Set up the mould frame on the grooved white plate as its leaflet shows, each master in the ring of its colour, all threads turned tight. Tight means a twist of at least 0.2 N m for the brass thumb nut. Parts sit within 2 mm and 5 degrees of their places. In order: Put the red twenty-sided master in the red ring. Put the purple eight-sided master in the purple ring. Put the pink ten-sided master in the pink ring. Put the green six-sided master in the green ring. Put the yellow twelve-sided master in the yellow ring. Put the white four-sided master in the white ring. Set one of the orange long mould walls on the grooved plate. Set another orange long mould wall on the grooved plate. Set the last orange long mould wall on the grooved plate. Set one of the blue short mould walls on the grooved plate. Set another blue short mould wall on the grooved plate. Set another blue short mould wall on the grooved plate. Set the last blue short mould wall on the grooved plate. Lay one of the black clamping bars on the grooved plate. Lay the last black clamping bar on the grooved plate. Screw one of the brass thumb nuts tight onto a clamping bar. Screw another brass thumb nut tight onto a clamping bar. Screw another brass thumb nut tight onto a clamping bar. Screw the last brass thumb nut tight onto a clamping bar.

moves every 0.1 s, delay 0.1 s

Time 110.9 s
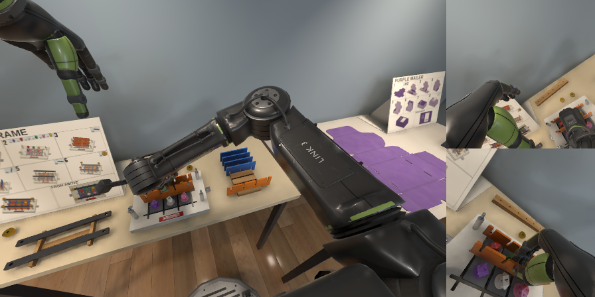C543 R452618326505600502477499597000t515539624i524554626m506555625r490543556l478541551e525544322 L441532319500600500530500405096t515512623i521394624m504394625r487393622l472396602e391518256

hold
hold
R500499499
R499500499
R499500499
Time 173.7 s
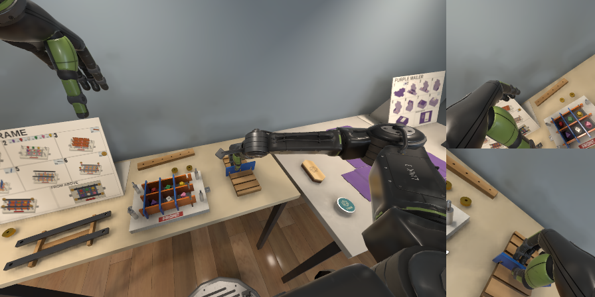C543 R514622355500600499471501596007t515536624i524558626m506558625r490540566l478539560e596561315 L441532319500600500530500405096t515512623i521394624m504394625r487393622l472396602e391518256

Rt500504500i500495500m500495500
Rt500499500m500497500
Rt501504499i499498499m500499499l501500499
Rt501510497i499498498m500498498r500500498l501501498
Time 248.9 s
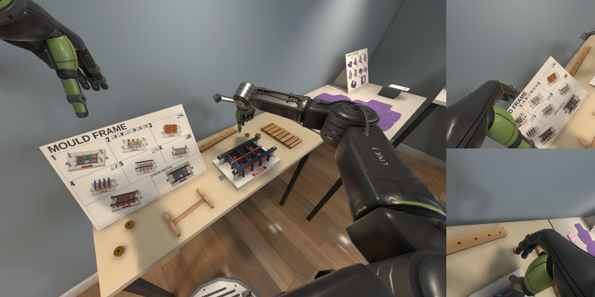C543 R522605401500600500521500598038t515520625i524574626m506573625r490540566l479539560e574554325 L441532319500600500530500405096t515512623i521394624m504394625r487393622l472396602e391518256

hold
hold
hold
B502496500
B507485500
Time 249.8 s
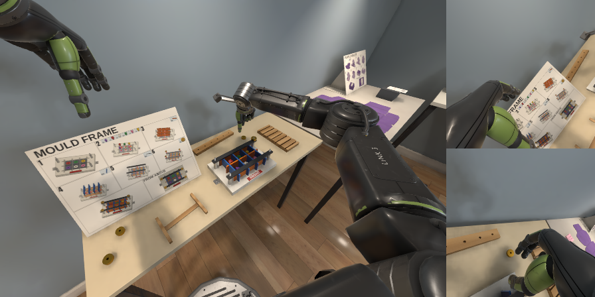C543 R522605401500600499521501598038t515520625i524574626m506573625r490540566l479539560e574554325 L441533320500600500530500404096t515512623i521394624m504394625r487393622l472396602e392517256

hold
hold
hold
hold
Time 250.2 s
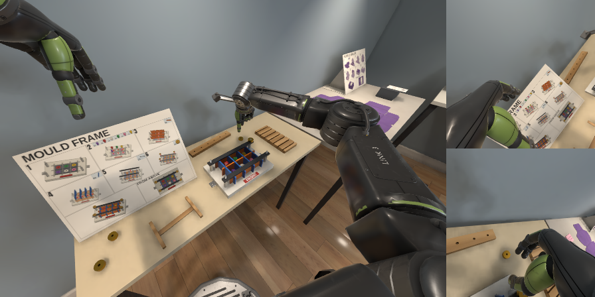C543 R521604400500600500520500598038t515520625i524574626m506573625r490540566l479539560e574553325 L440532318500600500530500405096t515512623i521394624m504394625r487393622l472396602e391518255

hold
hold
hold
hold
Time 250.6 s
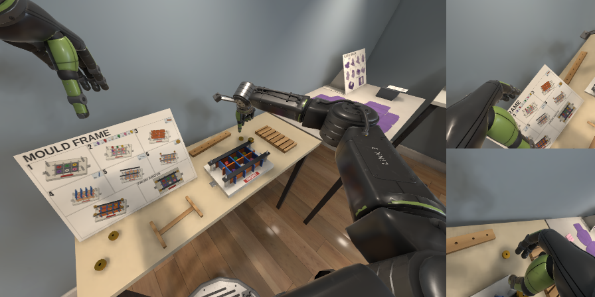C543 R522605401499600499521501598038t515520625i524574626m506573625r490540566l479539560e573553324 L441532319500600500530500405096t515512623i521394624m504394625r487393622l472396602e391517255

hold
R501502502500498500500
R502507506501495500500
R504512511501491500500
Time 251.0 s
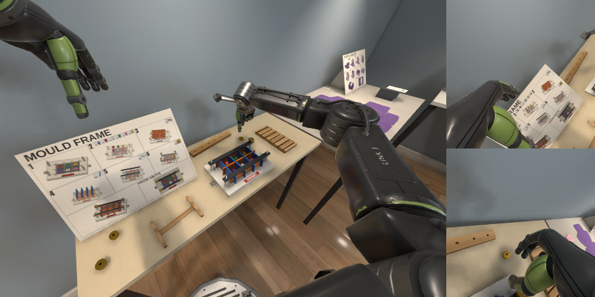C543 R522605402500600499520501598038t515520625i524574626m506573625r490540566l479539560e574554325 L441532319500600500530500405096t515512623i521394624m504394625r487393622l472396602e391517256

R505517516501487500500
R506519519502485500500
R506522519503485500500
R505526517502487500500
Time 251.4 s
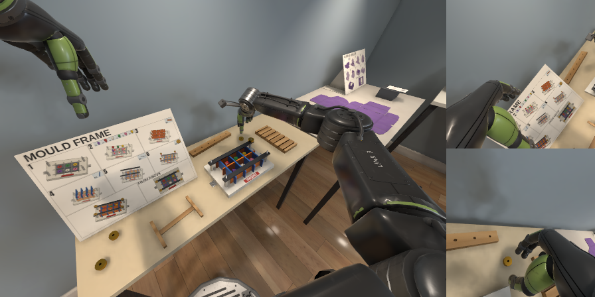C543 R524613409500600501502499600038t515520625i524574626m506573625r490540566l479539560e574558325 L441532319500600500530500405096t515512623i521394624m504394625r487393622l472396602e391517255

R504529513502489500500
R503524507502493500500
R501516502
R500507499
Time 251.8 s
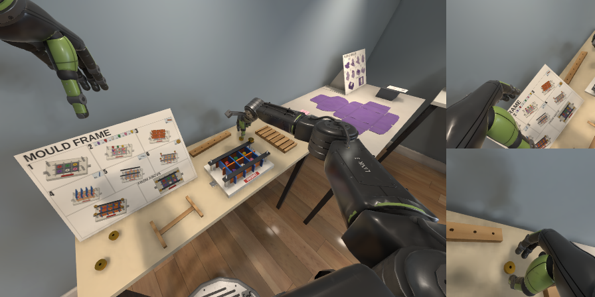C543 R526625415500600503485497599038t515520625i524574626m506573625r490540566l479539560e570566325 L441532319500600500530500405096t515512623i521394624m504394625r487393622l472396602e391517255

hold
hold
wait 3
R501499499
hold
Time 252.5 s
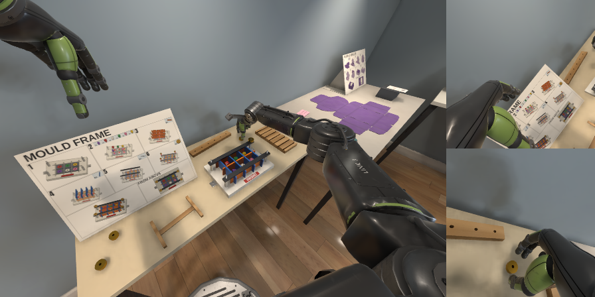C543 R526627415500600504485496599038t515520625i524574626m506573625r490540566l479539560e570567325 L441532319500600500530500405096t515512623i521394624m504394625r487393622l472396602e391517255

hold
hold
R501503501
R502509502
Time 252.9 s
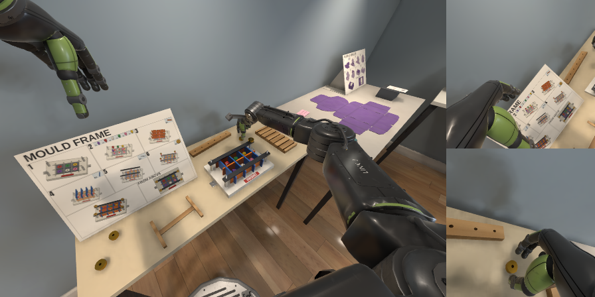C543 R526627415500600504485496599038t515520625i524574626m506573625r490540566l479539560e570567325 L441532319500600500530500405096t515512623i521394624m504394625r487393622l472396602e391517255

R501512501
R500511500
R499509499
R500506498
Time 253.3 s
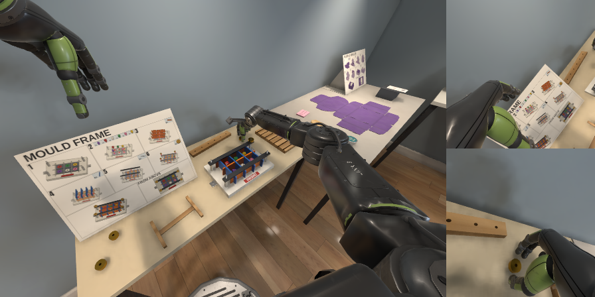C543 R526633416500600504485496599038t515520625i524574626m506573625r490540566l479539560e568570325 L441532319500600500530500405096t515512623i521394624m504394625r487393622l472396602e391517255

R500502498
R500500499
hold
hold
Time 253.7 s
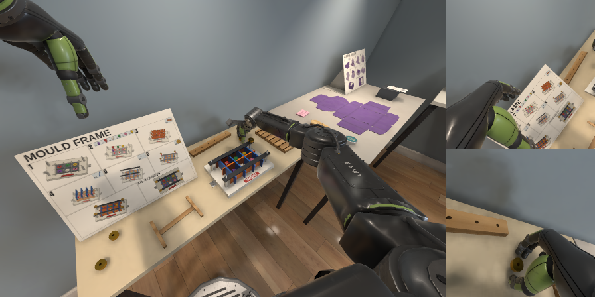C543 R526634416500600504485496599038t515520625i524574626m506573625r490540566l479539560e567571325 L441532319500600500530500405096t515512623i521394624m504394625r487393622l472396602e391517255

Rt500506500i500494500m500495500
R500500498
Rt500506500i500494500m500495500
Rt500505500i500494500m500495500
Rt500505500i500494500m500495500
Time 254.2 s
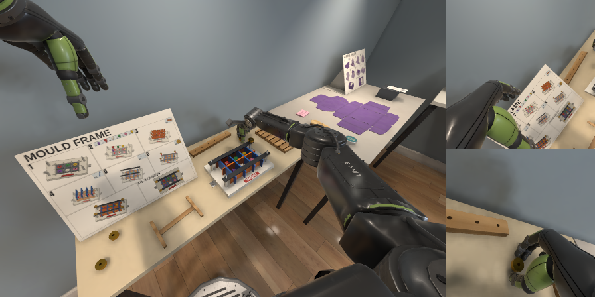C543 R526634416499600504485496599028t515525625i524568626m506568625r490540566l479539560e567571325 L441532319500600500530500405096t515512623i521394624m504394625r487393622l472396602e391517255

Rt500506500i500494500m500495500
Rt500501500i500499500m500495500
Rt500503499i500497499m500499500
Rt501508498i499495499m500498499r500500499l500501499
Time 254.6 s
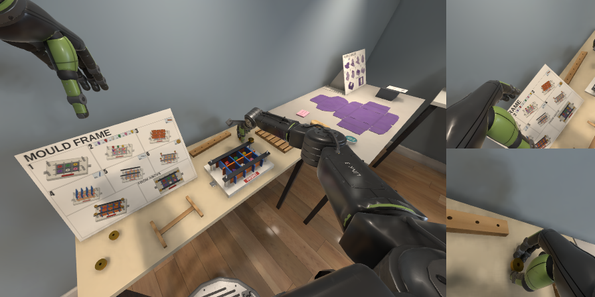C543 R526634416500600504485496599021t515527625i524563626m506563626r490540566l479539560e567571325 L441532319500600500530500405096t515512623i521394624m504394625r487393622l472396602e391517256

Rt501513497i499494498m500497498r500500497l500500498
R500500499t501515496i499493498m500495498l501500497
R500499499r500500497l501500497
R500493499r500500497e500494501
R501485499500499500500t502512497r500500497l501500497
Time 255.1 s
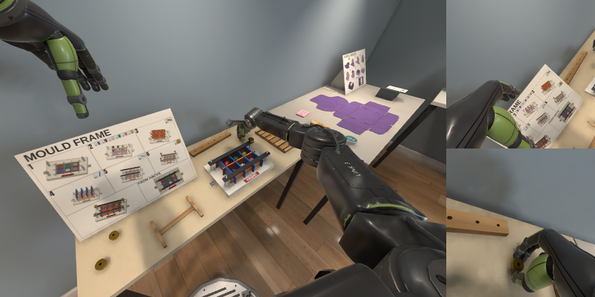C543 R526634416500600503485497599019t514529624i525563626m507563625r490540562l479539556e567571325 L441532319500600500530500405096t515512623i521394624m504394625r487393622l472396602e391517255

R503475497500494500500t502509498i498494498m499496498r500500497
R506470494500489500500r500500497l500500498
R509473491500486500500t502510497l500501498
R510480489499483499500i499493498m500497499r500501498
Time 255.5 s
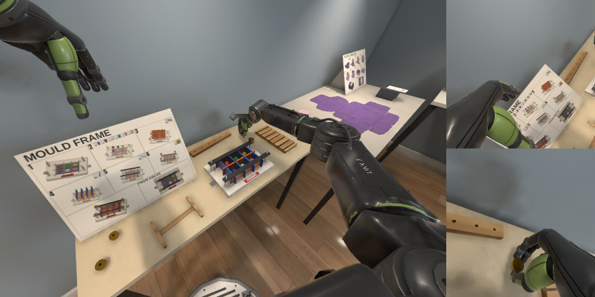C543 R528624415500600504474496597019t515528625i524563626m506563625r491540559l479539553e572566324 L441533319500600500530500405096t515512623i521394624m504394625r487393622l472396602e391517255

R511483488499481499500
R511483486499481500500t501512497l500501499
R511484483499482500500t501511498r499501499
R511484480499482500500t500510498
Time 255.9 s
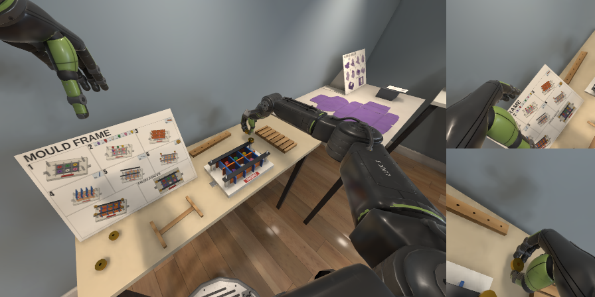C543 R533617409500600503449498586019t515529624i524563626m506563625r491541557l479540552e581564322 L441533319500600500530500405096t515512623i521394624m504394625r487393622l472396602e391517255

R512483478499482500500t501511498r499501499l500501499
R512483476499481499500t501512497m500496499r500501499
R512484473499481499500t502514497i499492498e520493489
R512484470499482500500m500495498r500501499
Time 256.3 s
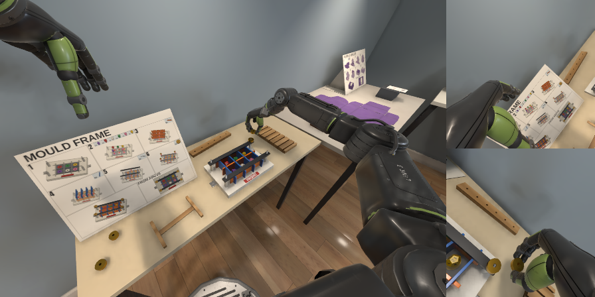C543 R538610400500600502426499568019t514529625i524563626m506563625r490542556l478542551e590563318 L441532319500600500530500405096t515512623i521394624m504394625r487393622l472396602e391517255

R513483468499482500500
R513483465499481500500
R513484463498482500500
R513487462498482499500
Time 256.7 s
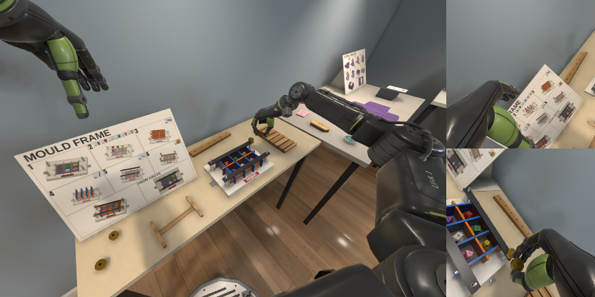C543 R544603385500600502411499545019t515529625i524563626m506563625r490543556l478542551e601561311 L441532319500600500530500405096t515512623i521394624m504394625r487393622l472396602e391517255

R511502465498484499500
R509517470499487500500
R505522482499492500500t501511497m500496499
R502518493t501510497i499493498m500497499
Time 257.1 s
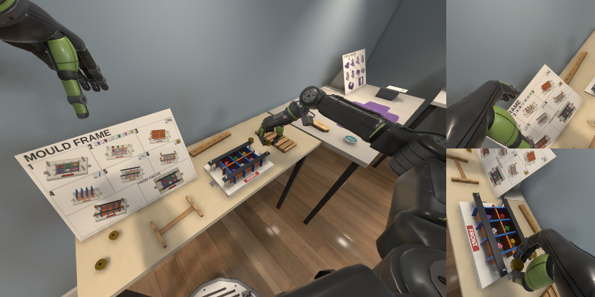C543 R549607372501600501403500524019t515529625i524563626m506563625r490543556l478542551e609562304 L440532319500600500530500405096t515512623i521394624m504394625r487393622l472396602e391518256

R500510498
hold
Rt501510498
hold
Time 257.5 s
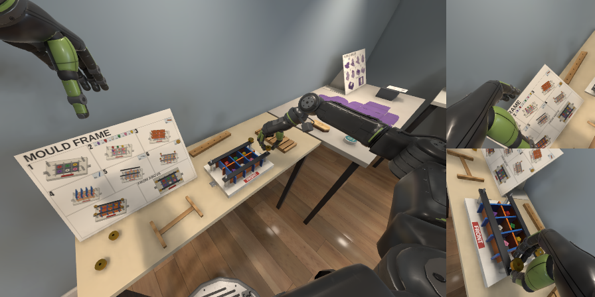C543 R549611371501600500403501523019t515529625i525563626m506563625r490543556l478542551e609564303 L440533319500600500530500405096t515512623i521394624m504394625r487393622l472396602e391518255

hold
hold
R499500500
R499501500
